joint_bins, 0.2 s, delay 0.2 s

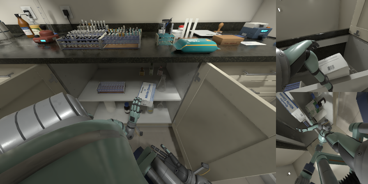R joints 33 34 -91 95 -8 46 -154, 261 68 60, -31 62 72, 0 76 -65, 29, tips 55 104 74, 27 143 97, 4 154 102, -18 145 97. L joints 1 43 -55 83 -111 -101 138, 421 349 39, 94 31 15, 15 3 -99, 96, tips 15 31 112, 21 -125 111, 4 -125 113, -13 -125 109. Torso joints 127. Head 45 42. Camera 103 59 558, 52 53 -68, 71 -71 -1

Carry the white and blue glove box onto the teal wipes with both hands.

128 128 128 128 128 128 128 79 128 128 128 128 128 128 128 128 128 128 128 128 126 132 127 126 127 127 136 255 128 128 128 128 128 128 128 128 128 128 128 128 128 128 128
